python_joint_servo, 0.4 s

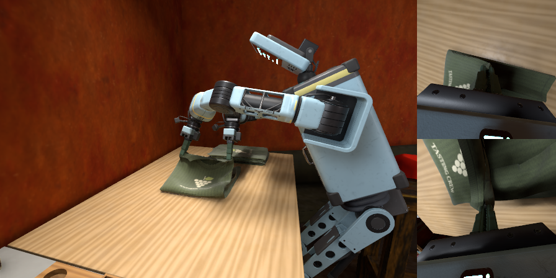R joints 105 15 -82 108 81 -80 92, 409 62 119, 0 31 -95, 0 -95 -31, 4. L joints 128 1 -115 64 88 -80 60, 634 54 118, 28 29 -91, -1 -95 -31, 6. Torso joints 405. Base. Camera 190 1065 427, 29 -93 -21, -95 -30 1
right.servo_j([1.841, 0.258, -1.425, 1.880, 1.410, -1.398, 1.598])
right.gripper.move(0.004)
left.servo_j([2.228, 0.012, -2.008, 1.119, 1.535, -1.400, 1.053])
left.gripper.move(0.006)
torso.move(0.405)
base.move(0.000, 0.000, 0.000)

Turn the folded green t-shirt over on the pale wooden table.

right.servo_j([1.810, 0.354, -1.421, 1.950, 1.402, -1.382, 1.569])
right.gripper.move(0.001)
left.servo_j([2.203, -0.042, -2.006, 1.089, 1.497, -1.379, 1.093])
left.gripper.move(0.000)
